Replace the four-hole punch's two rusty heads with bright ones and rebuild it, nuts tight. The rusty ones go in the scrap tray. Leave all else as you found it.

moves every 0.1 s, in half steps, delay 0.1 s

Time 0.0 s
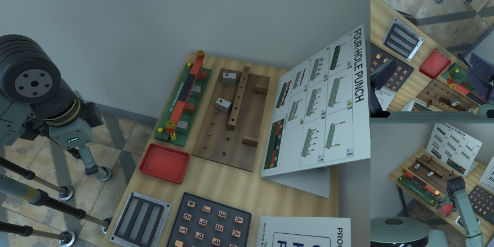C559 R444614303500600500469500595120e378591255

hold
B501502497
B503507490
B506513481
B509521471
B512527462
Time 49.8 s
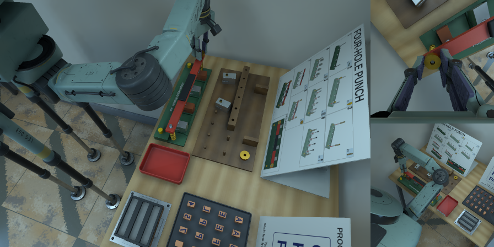C559 R505646415500600501432500427027e473593330

R500500500500386500500
R501500498500384500500
R501500498500384500500e510532504
R500500500500384500500e503510502
R500500500498386499500e499494502
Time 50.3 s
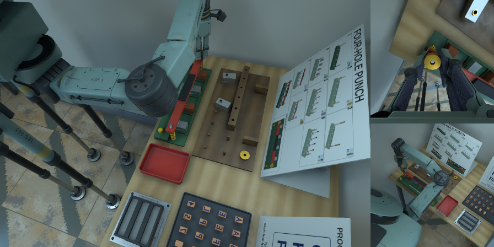C559 R505646415500600500541500409027e476600331

R500500500500384500500
R502500501500384500500e503510502
R502498501500384500500e497488501
R502498501501386498500
R502500501501384498500
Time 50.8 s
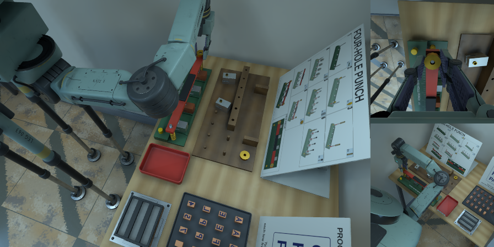C559 R505646415500600500598500481027e476600331

R502498501501384498500e498496499
R502498501501384498500e497488501
R502498501501386498500
R501498503501386498500e502506501
R499498502501382498500e497490498
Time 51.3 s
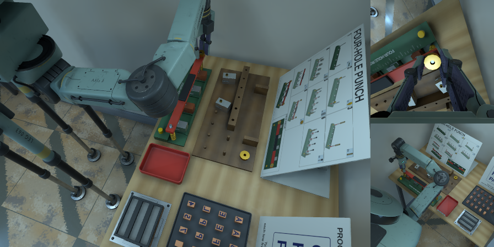C559 R505646415500600500557500582027e476601331

R499498502501382498500
R499498502500386500500
R499498502500386500500e498494499
R499498502500396500500e496484500
R499498502500410500500
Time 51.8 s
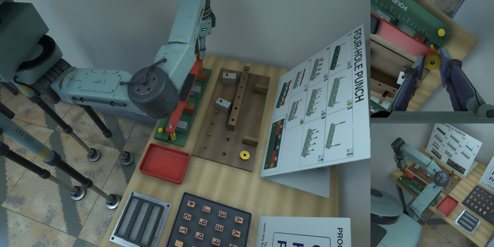C559 R505646415500600500467500594027e476601331

R499498502500446500500
hold
hold
hold
R500500500500500500510
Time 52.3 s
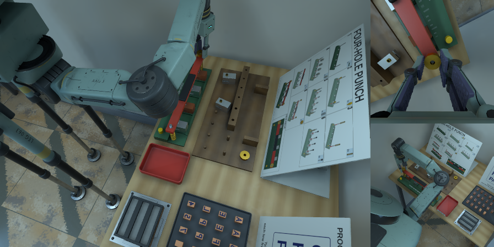C559 R505646415500600500430500572027e476601331

R500500500500500500509
hold
R500500500
R500500500500520500500
R500500500500554500500
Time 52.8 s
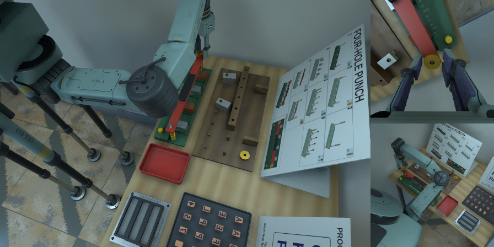C559 R505646415500600500430500572037e476601331

R498500499500584500500
R498498499500604500500
R500498500502614501500
R500500500502616501500
R500500500500614500500
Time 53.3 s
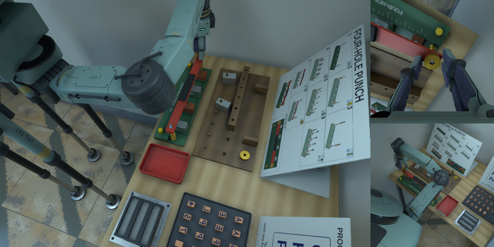C559 R505646415500600500499500600037e474596330

R500500500500616500500
R500500500502616501500
R500500500502614501500e497492498
R500498500500614500500
R500500500500616500500e502504501
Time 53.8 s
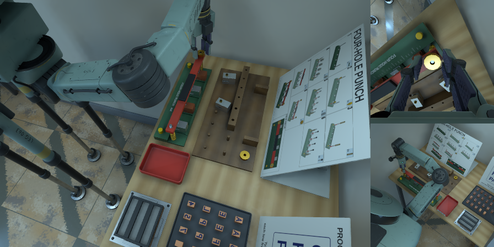C559 R505646415500600500591500541037e472589331

R500500500500616500500e503508499
R500502500500616500500
R500500500500614500500e500500500
R500498500500616500500
R502500501500614500500e501502498
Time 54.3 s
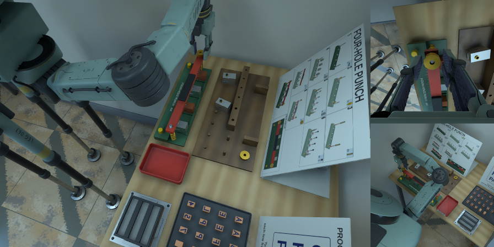C559 R505646415500600500586500448037e472589331

R500500500500614500500e503506499
R499502502500614500500
R500500500500614500500e499502497
R500498500500614500500e501504498
R500500500500618500500e504512498
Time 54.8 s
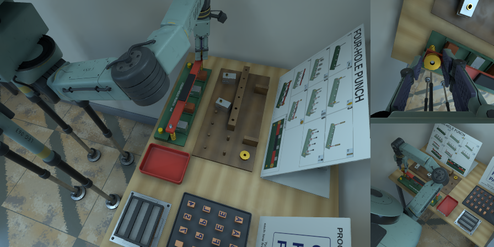C559 R505645415500600500488500401037e472589331

R500500500500618500500e499502497
R500500500500616500500e496490500
R500500500500610500500e500502500
R500500500500596500500e503506499
R500502500500572500500
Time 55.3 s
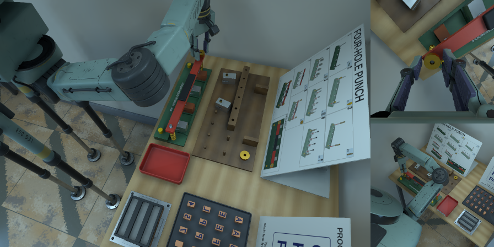C559 R505645415500600500413500451037e472589331

R500500500500534500500
hold
hold
R500500500500500500472
hold
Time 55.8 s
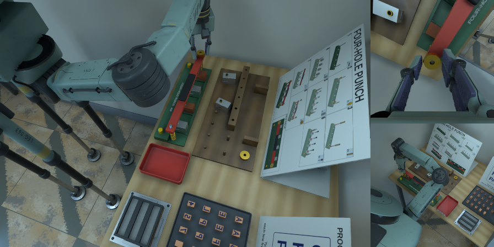C559 R505646415500600500402500482037e472589331

hold
hold
hold
hold
hold
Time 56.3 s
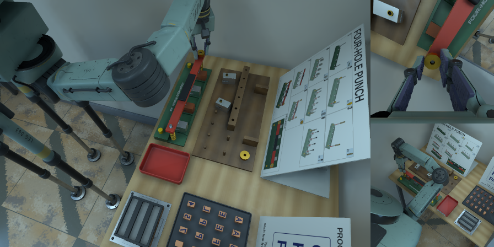C559 R505646415500600500402500482028e472589331

hold
R500500500500494500500
R500500500500464500500
R500500500500430500500
R500500500500404500500
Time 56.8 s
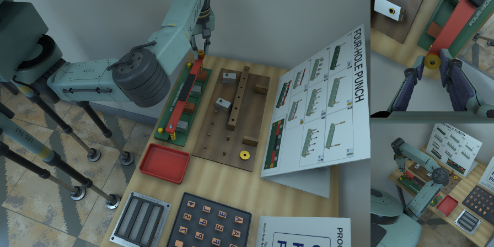C559 R505646415500600500404500472028e472589331

R500500500500390500500
R500500500500384500500e512534500
R500500500500386500500
R500500500500384500500
R500500500500384500500
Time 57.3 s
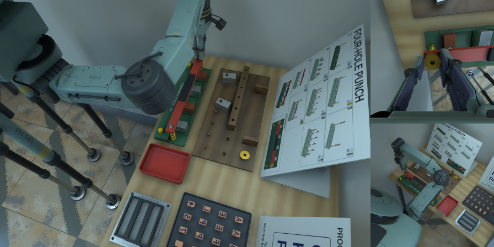C559 R505646415500600500469500405028e475597330

R500500500500382500500
R500500500500384500500e498498499
R500500500500386500500
R500500500500384500500
R502500501501384498500e498494499
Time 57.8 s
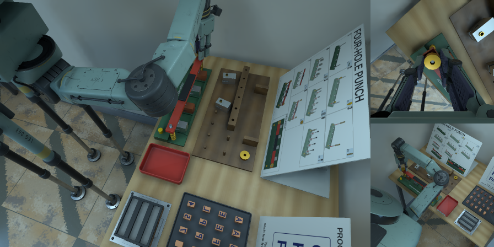C559 R505646415500600500567500426028e476600331

R502500501501382498500
R502500501501382498500
R502500501500384500500e500500500
R502500501501386498500e497488501
R502502501501384498500
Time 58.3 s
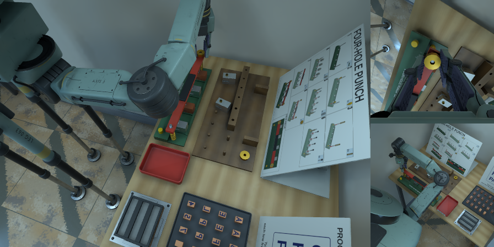C559 R505645415500600500597500523028e476600331

R500502500501386498500e501508498
R499502502501384498500e497490498
R499502502501384498500
R499502502500384500500
R499502502500384500500e500500500
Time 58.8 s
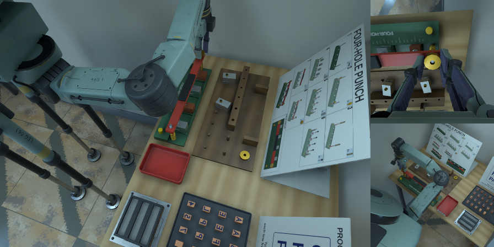C559 R505645415500600500517500599028e476601331

R499502502500388500500e497490498
R499502502500398500500
R500502500500412500500
R500502500500448500500
R499502502500480500500
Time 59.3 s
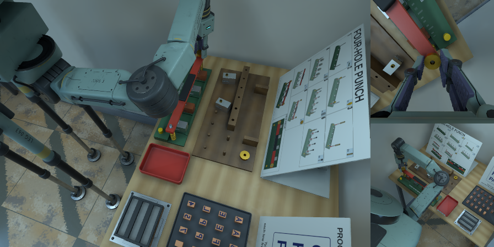C559 R505645415500600500437500578028e476601331

hold
hold
R500502500500500500510
R500502500500500500509
hold
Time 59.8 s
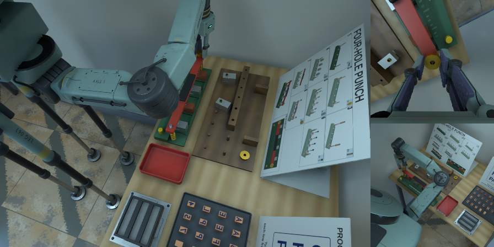C559 R505645415500600500430500572028e476602331

hold
R500500500500506500500
R500500500500536500500
R500500500500570500500
R500500500500596500500
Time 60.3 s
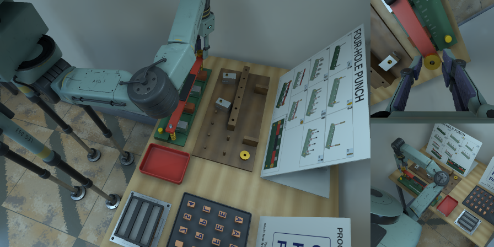C559 R505646415500600500438500579037e476601331

R500498500500610500500
R500498500502614501500
R500500500502614501500
R500500500502614501500
R500500500500614500500
